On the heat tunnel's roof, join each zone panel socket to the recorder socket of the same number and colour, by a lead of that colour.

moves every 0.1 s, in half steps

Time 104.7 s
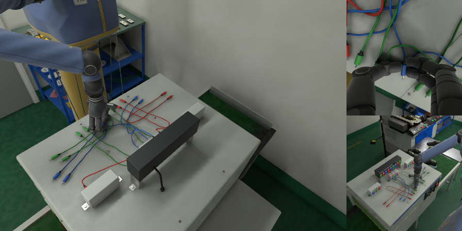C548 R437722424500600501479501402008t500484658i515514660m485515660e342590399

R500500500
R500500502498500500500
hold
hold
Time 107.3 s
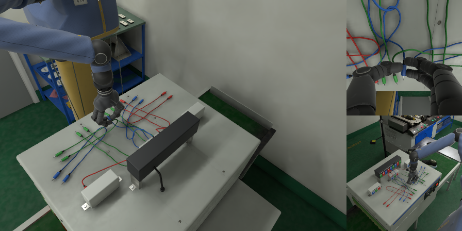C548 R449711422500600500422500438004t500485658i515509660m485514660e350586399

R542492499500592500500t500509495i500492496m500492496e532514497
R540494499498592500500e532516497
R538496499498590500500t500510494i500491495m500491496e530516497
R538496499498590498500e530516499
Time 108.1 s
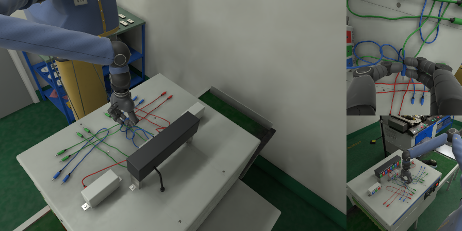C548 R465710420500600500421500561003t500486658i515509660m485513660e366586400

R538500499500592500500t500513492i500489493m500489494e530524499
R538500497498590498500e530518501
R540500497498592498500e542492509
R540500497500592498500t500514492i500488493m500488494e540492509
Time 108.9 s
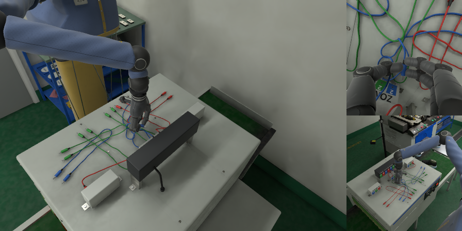C548 R482712418500600500534500594003t500486658i515509660m485513660e382590402

R542526483498562500500e542508509
R533528479498540500500t500517489i500485491m500486492e532522505
R524522481500520498500e520526501
R516510486t500518488i500484490m500485491
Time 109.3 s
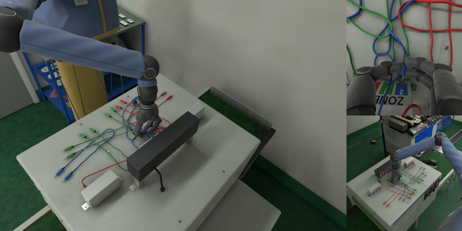C548 R490718413499600500568500573002t500486658i515509661m485513660e389593403

R510502492
hold
Rt500519487i500483489m500484490
hold
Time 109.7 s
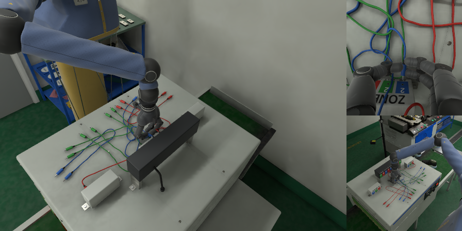C548 R492719411500600501569499572002t500486658i515509661m485512660e390593403

hold
hold
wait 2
R498498502
hold
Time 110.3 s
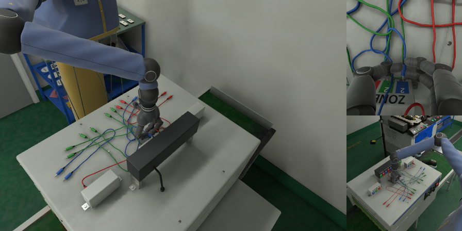C548 R492719411500600500569499572002t500486658i515509661m485512660e390593403

hold
hold
R494488510
R486482516
R479496521498500500500
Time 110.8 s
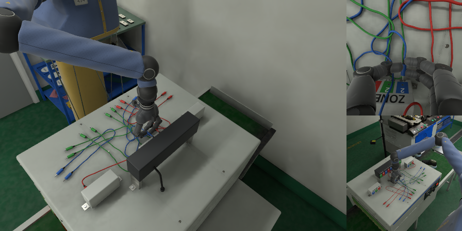C548 R490718412500600500569500572002t500486658i515509661m485512660e388593403

R477516523
R484522516
R496518508
R500510504
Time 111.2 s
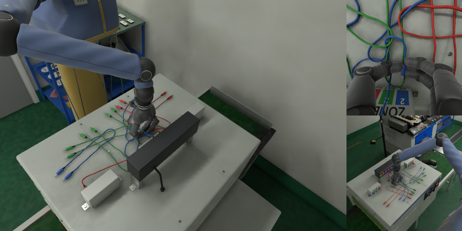C548 R487722415500600500569500572002t500486658i515509661m485512660e387595402

R500504504
hold
hold
hold
Rm500484491
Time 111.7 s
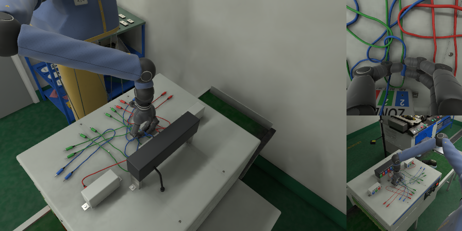C548 R487722415500600500569500572002t500486658i515509661m485512660e387595402

Rt500512492i500491493m500491494
Rt500497499i500507498m500505499
Rt500486501i500514499m500515500
Rt500482502i500516500m500516500
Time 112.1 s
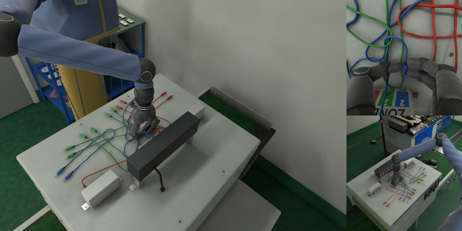C548 R487722415500600500569500572018t500479658i515518659m485521659e387595402

Rt500482502i500515501
Rt500488501m500505501
Rt500493500i500504501
Rt500497499i500501500
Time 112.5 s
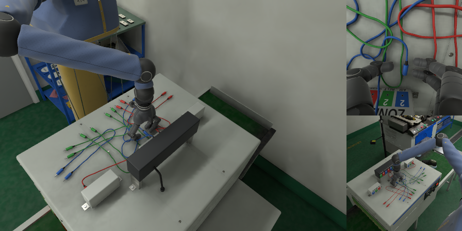C548 R487722415500600500569500572042t500464659i515529660m485529660e387595402

Rt500500499
Rt500501499
Rt500503500
Rt500503500
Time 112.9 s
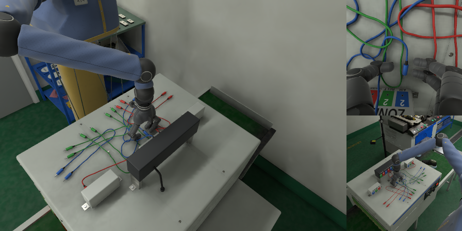C548 R487722415500600500569500572040t500466658i515529660m485529661e387595402

Rt500503500
R500494504t500503500
R500482504
R500468502t500503500e498484502
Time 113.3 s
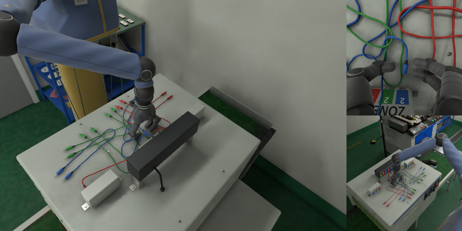C548 R487721415500600500569500572037t500469658i515529660m485529661e387595402

R500458502e500476504
R498454504500500502500t500501500
R498462506
R500474504
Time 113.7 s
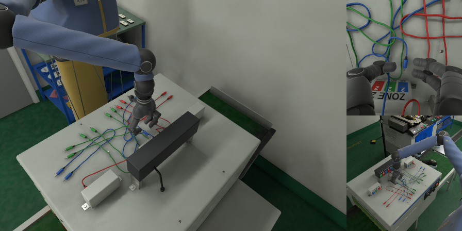C548 R487713415500600500569501572036t500471658i515529660m485529661e386589403

R500484502
hold
hold
hold
R504510506496504504500t500504500i500495500m500494499
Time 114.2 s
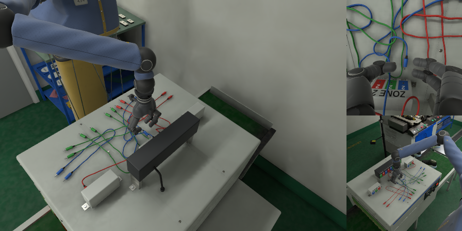C548 R487712415499600500569501572036t500471658i515529660m485529661e386588403

R506524508492506508500
R508534510490508508500i500495500
R508536506490506508500t500503500i500495500m500495500e548504515
R504534506494504506500i500495500m500495500e542494515
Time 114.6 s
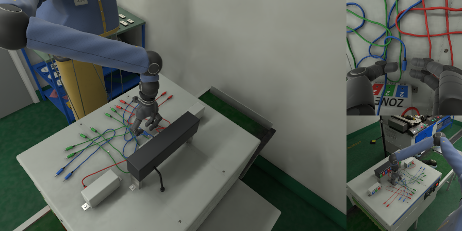C548 R488717415495600495572507569027t500474658i515524660m485523660e395590405

R500526504t500503500i500495500m500495500e528492511
R498516504t500503500i500495500m500495500
R498508504t500504500i500495500m500495500
Rt500504500i500495500m500495500
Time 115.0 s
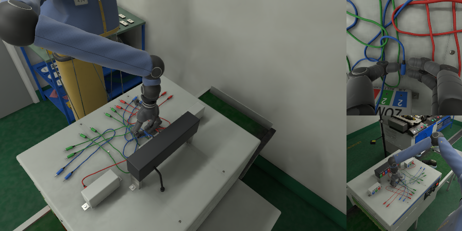C548 R488723416492599493573510568017t500478658i515518660m485517660e398589407

Rt500504500i500496500m500496500
Rt500504501i500496501m500496501
Rt500504501i500496501m500496501
Rt500499500i500496500m500496500
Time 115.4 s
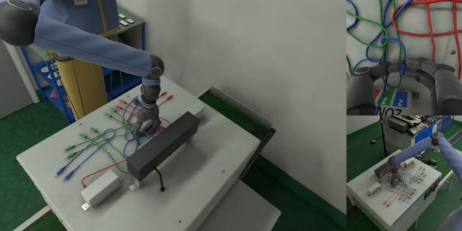C548 R488723415492599493573510568008t500482658i515512660m485512660e398589407

Rt500498500i500495500m500501500
Rt500503498i500497498m500497498
Rm500498499
hold
